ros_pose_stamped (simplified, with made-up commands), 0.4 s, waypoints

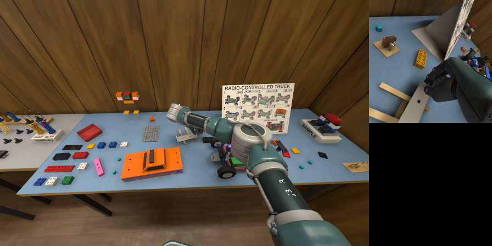R 636 53 862, 5 -7 -100, 52 -85 9, 0, tips 16 40 124, 23 54 125, 7 52 125, -9 40 60, -21 39 54. Base. Camera 136 17 1392, 72 15 -68, 21 -98 0
pose: {position: {x: 0.6356, y: 0.0531, z: 0.8621}, orientation: {x: 0.962, y: 0.269, z: 0.014, w: 0.043}}
gripper: {position: 0.0000}
thumb: {thumb_x: 0.0155, thumb_y: 0.0399, thumb_z: 0.1242}
index: {index_x: 0.0231, index_y: 0.0540, index_z: 0.1252}
middle: {middle_x: 0.0067, middle_y: 0.0522, middle_z: 0.1247}
ring: {ring_x: -0.0094, ring_y: 0.0399, ring_z: 0.0600}
little: {little_x: -0.0208, little_y: 0.0392, little_z: 0.0540}
base: {forward: 0.0000, left: 0.0000, turn_left: 0.000}

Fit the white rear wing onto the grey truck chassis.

pose: {position: {x: 0.6357, y: 0.0530, z: 0.8835}, orientation: {x: 0.962, y: 0.269, z: 0.013, w: 0.043}}
thumb: {thumb_x: 0.0163, thumb_y: 0.0480, thumb_z: 0.1216}
index: {index_x: 0.0224, index_y: 0.0503, index_z: 0.1240}
middle: {middle_x: 0.0062, middle_y: 0.0478, middle_z: 0.1227}
ring: {ring_x: -0.0094, ring_y: 0.0409, ring_z: 0.0570}
little: {little_x: -0.0208, little_y: 0.0402, little_z: 0.0520}
base: {forward: -0.0001, left: -0.0001, turn_left: 0.000}
